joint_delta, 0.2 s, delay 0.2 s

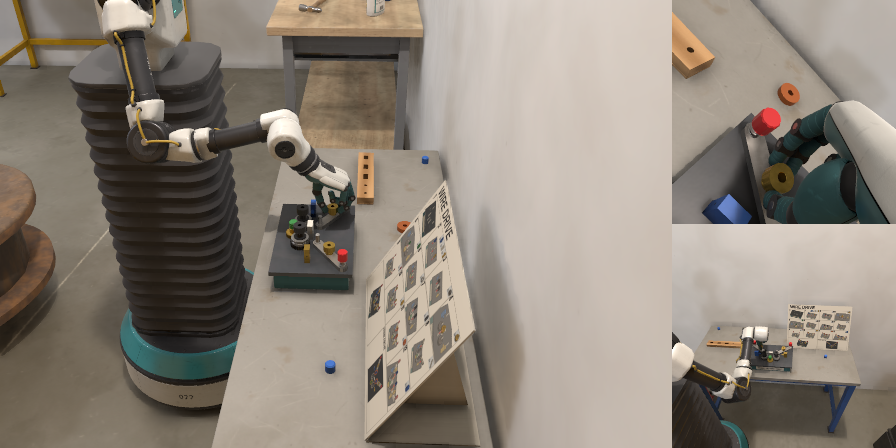R joints 6 27 98 35 -67 -11, 476 -350 889, 0 1 -100, 97 25 0, 19, tips 14 30 124, 24 65 125, 6 64 125, -10 40 63, -21 39 57. Torso joints 443. Base. Camera 548 -1588 1696, -4 82 -57, 100 5 0

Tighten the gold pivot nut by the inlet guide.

R519330477036434979484t503516495i499492498m500494498r500500497l501501497 B500500500
